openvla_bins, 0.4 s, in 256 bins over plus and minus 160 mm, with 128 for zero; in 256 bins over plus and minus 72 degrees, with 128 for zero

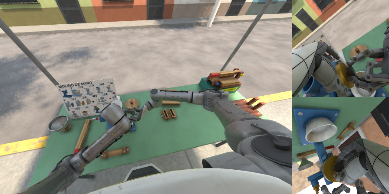R -136 117 679, -99 -11 -11, -9 99 -13, 25, tips 15 30 134, 26 71 135, 7 71 135, -11 46 60. L -161 100 652, -2 58 82, 26 79 -55, 62, tips 10 2 134, 16 -105 135, 7 -47 80, -10 -43 71. Base. Head -12 49. Camera 759, 0 -66 -75

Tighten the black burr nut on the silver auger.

128 128 128 128 128 128 62 130 117 131 128 132 129 128 131 129 128 128 128 127 135 136 128 128 128 152 128 128 128 128 128 128 128 128 128 128 128 128 128 128 128 128 128
